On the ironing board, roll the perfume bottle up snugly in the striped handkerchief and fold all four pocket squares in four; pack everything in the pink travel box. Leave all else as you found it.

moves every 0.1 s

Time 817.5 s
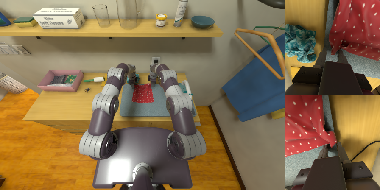C558 R522690400500600505501495600034e533598338 L476690397500600504499504400038e465594338 E500557

R500499500 L500499500
R500499501
L499499500
hold
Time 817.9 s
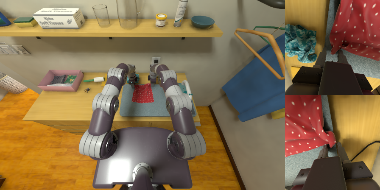C558 R522690401500600505501495600034e533599338 L476690397500600504499504400038e465594338 E500557

R500499499 L500499499
hold
R500499499
R499500500 L500500498
L501501498
R498500500 L501502499
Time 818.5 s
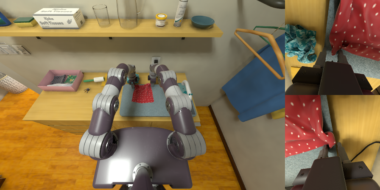C558 R522691401500600505501495600034e533600338 L476691397500600504499504400038e465594338 E500557

R498501500
L500500499
hold
R500498498500500500494 L500499498500500500493
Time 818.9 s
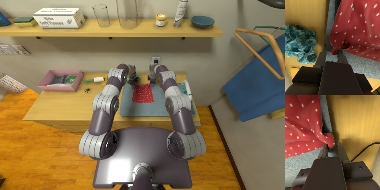C558 R521691402500600505501495600034e532601338 L477691397500600504499504400038e466595338 E500557

hold
hold
R500499499500500500495 L500499499500500500494
hold
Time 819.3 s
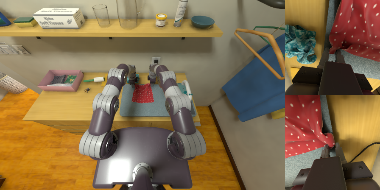C558 R521691402500600505501495600023e532601338 L477691397500600504499504400025e466595338 E500557

hold
R501499498500500500494 L500499499500500500493
hold
R500499499
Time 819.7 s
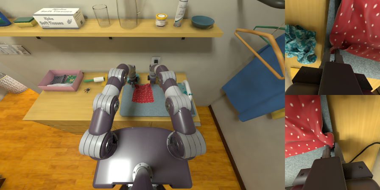C558 R521691402500600505501495600017e532601338 L477691397500600503499503400018e466595338 E500557

R500499499500500500494 L500499498500500500494
hold
hold
R500499498501500500497 L500499499500500500496
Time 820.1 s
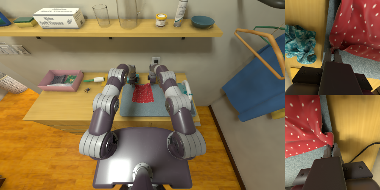C558 R521691402500600505501495600011e532601338 L477691397500600503499503400012e466595338 E500557

R500499498501500500497
R500498499500500500497
hold
R500499499500500500505
